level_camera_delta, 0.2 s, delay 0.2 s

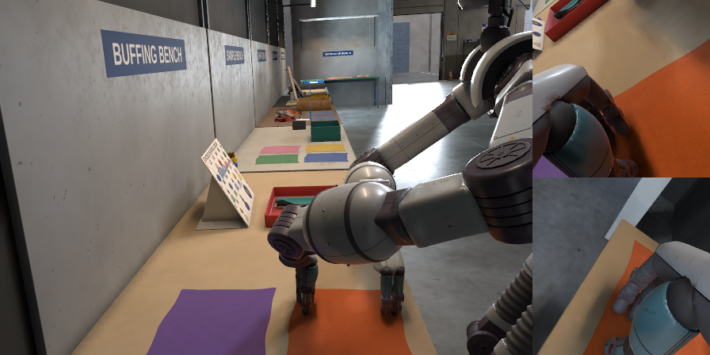R 258 565 1005, 0 100 0, -9 0 -100, 33, tips 21 31 153, 30 85 155, 6 84 154. L 66 565 1028, -1 100 1, -10 0 -99, 33, tips 21 -32 153, 30 -85 155, 6 -85 154. Base. Camera 586, -1 24 97, 100 5 0

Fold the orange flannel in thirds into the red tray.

R500504500500500500478t501516496i500490497m500495499 L500503500500500500475t501482496i500511497m500507498 B500500500
